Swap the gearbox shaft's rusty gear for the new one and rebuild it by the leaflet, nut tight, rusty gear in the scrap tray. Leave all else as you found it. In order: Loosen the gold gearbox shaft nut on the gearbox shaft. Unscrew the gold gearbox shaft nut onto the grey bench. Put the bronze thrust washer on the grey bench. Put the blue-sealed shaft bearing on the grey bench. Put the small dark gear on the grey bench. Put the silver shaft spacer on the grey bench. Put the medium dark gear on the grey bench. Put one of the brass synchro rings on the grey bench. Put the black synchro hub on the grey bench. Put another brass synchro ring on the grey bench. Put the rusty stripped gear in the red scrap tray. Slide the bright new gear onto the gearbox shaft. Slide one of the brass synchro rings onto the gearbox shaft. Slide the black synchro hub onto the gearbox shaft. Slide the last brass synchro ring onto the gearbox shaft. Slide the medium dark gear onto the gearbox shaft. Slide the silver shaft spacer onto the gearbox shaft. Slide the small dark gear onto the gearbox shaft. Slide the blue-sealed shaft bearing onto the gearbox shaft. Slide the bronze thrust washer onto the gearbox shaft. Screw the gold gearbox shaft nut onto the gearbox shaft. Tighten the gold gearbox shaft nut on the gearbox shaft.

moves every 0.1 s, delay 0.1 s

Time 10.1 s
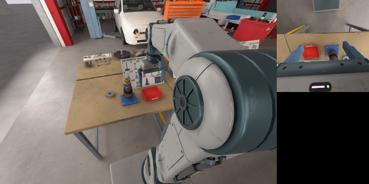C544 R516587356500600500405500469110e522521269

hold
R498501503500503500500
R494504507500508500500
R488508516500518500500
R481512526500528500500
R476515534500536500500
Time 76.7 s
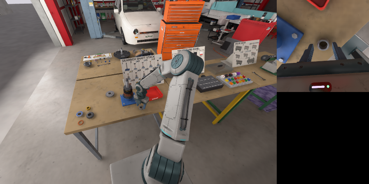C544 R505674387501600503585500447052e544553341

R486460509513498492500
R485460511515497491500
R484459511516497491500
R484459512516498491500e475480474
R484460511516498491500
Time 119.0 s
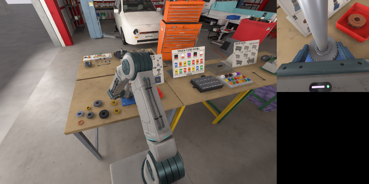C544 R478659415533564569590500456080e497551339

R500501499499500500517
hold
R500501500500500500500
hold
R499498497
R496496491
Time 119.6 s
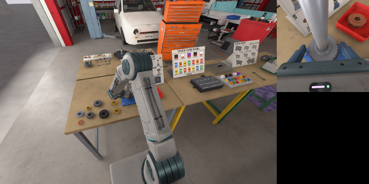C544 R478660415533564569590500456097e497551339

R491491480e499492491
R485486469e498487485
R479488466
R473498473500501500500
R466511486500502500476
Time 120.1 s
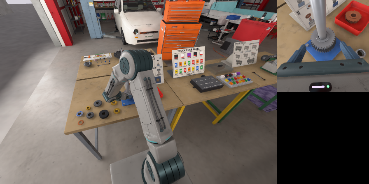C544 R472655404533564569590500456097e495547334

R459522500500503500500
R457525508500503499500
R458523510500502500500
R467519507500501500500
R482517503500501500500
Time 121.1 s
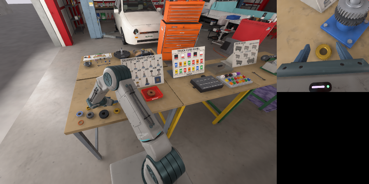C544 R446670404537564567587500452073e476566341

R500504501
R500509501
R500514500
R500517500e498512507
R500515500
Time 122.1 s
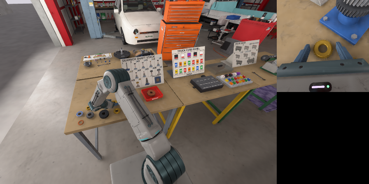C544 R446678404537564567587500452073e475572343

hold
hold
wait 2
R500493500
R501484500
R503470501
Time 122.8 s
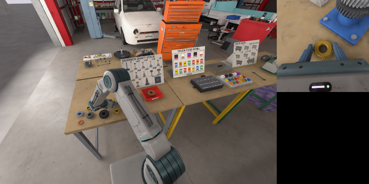C544 R446676404537564567588500452056e475571343

R505459502
R508451504500499500500
R511448504
R513447504500499500500e526467484
R512447505500499500500
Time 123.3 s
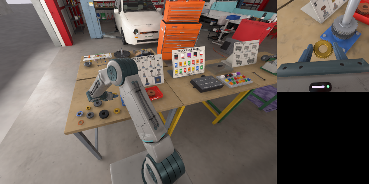C544 R450653405536564568588500453056e483556337

R513448505500499500500
R514448506500499500500
R519451507500499500500
R526455510500499500500
R534462513
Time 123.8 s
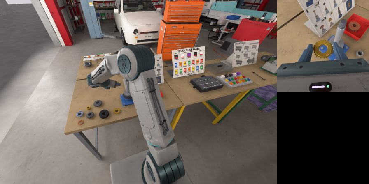C544 R459626408535565568589500455056e496541326

R539470514501499500500
R538479513
R532487511
R520498507500500499500
R510507504
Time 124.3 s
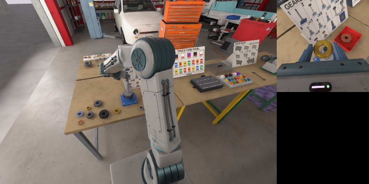C544 R477614415534564569590500456056e507533318

R503507502
hold
R500500499
hold
hold
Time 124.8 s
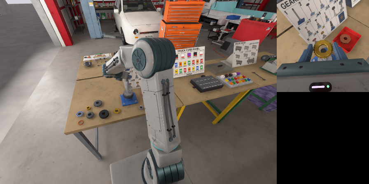C544 R479616415534564569590500456056e508533318

R500504500
R500510500
R499517500
R499521500e499506511
R500523500
R501526500500500501500
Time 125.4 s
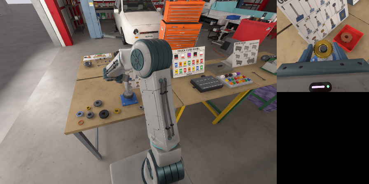C544 R478623415534564569590500456056e507535322

R500533499
R500541500
R500544500
R500542500
R500536500
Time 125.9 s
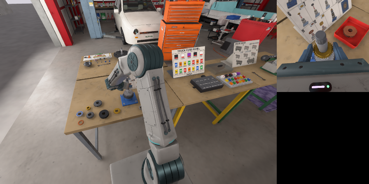C544 R478641415534564569590500456056e503542331

R500527500
R500518499
R500511500
R500505500e503503504
hold
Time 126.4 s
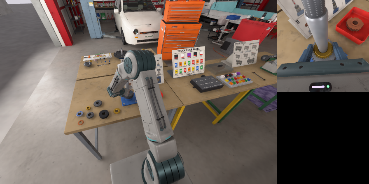C544 R478655415534564569590500456056e499549337

hold
hold
R501501500
R501500500499500500517
hold
hold
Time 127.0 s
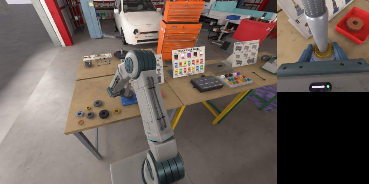C544 R479655415534564569590500456071e500549338

hold
R499499499
R497497495
R494495489
R487491479500499500500
R480491470500498500500
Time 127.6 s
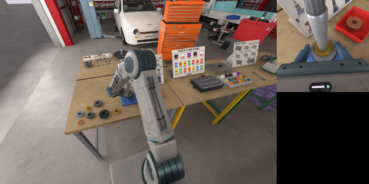C544 R477654413534564569590500456073e500548336

R472501467500495500500
R465514468500493500500
R462520470500493500500
R461519470500492500519
R460515469500491500500e479510500
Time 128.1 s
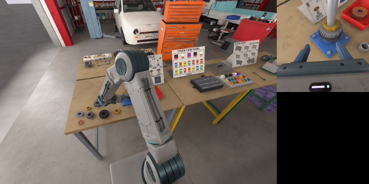C544 R461656397527564572593500465073e492547332

R459512468500492500500e479510499
R459510469500492500500
R459510469500492500500
R464512471500493500500
R470514476500494500500
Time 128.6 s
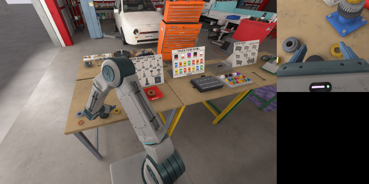C544 R439663381516564575598500479092e479553331

R481515486499496500500
R492513494
R499508499
hold
R500500500
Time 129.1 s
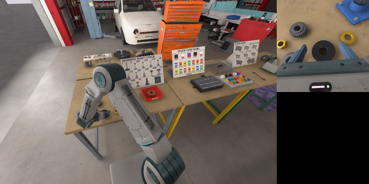C544 R431670374512564576599500485092e472558330

hold
R500501500
R500504500
R500508500
R500513499
R500516499
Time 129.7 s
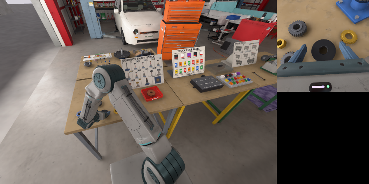C544 R430672374512565576599500485092e471560331

R501514500
R501510501
hold
hold
hold
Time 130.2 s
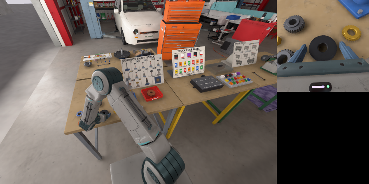C544 R431677374512564576599500485092e468564333

R500500500500500500473
hold
hold
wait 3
R500493500e505496501
R501484501
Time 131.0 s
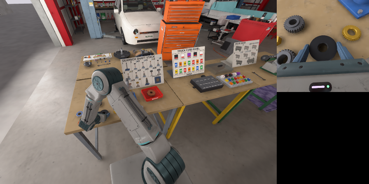C544 R431677374512565575599500485076e468564333

R506468506501501500500
R512456509501502500500
R518451514501504500500
R522451519500505500500
R523451521500506500500
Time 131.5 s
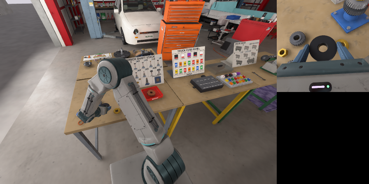C544 R436659378515564575598500481076e478552329

R523451521501506500500
R523452520501505500500e529477486
R524452521501505500500
R526454523501506500500
R528458525501506500500
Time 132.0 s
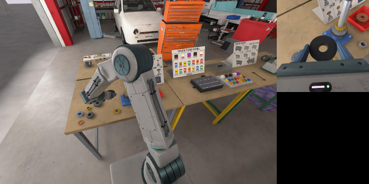C544 R449634390522565573596500471076e494538320

R531463528500506500500
R535467531500506500500
R538472533501506500500
R538478533501505500500
R535484531501505500500
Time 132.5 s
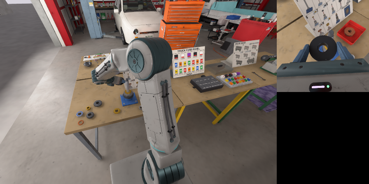C544 R467617405530565570592500461076e505532315

R529489526501504500500
R519499516
R509507507500501499500
R502506502
hold
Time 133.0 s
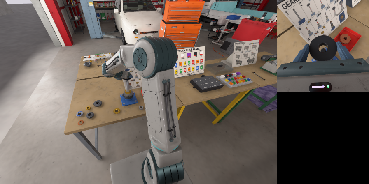C544 R478616415534565569590499456076e509533318

hold
hold
R500505499
R500512499
R500518499
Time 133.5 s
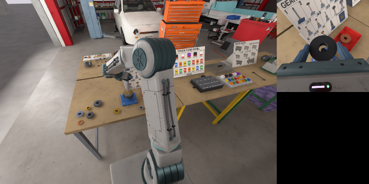C544 R478618415534564569590500456076e508533319

R500523499
R500528499e497510515
R500533499
R501540499
R500544500
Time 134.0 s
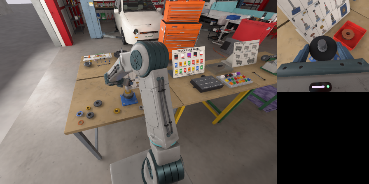C544 R478633415534564569590500456076e506538326

R500542499
R500534499
R500522499
R500512499
R500504499
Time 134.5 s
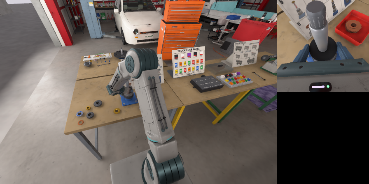C544 R479651415534564569590499456076e501547335

R500501499
hold
hold
R500502500499500501516
hold
hold
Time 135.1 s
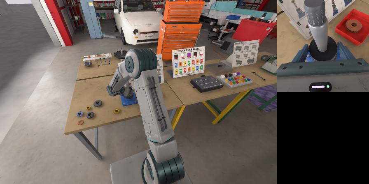C544 R478652415533564569590500456092e500547336

hold
R499498497
R497494492
R492492483
R485492472500499499500
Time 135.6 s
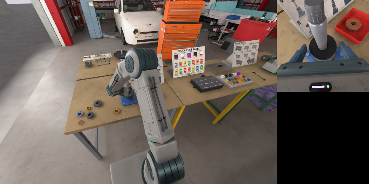C544 R477650413533565569590500456092e501546335

R479501466500497499500
R476516464500494500500
R474527464500493500481e484509504
R473529463500493500500
R473527464500493500500
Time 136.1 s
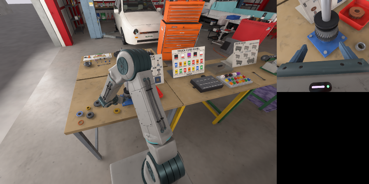C544 R465657395527564572593500464075e494546331

R475526466500493500500
R481524475500495500500
R490520487
R497513496
hold
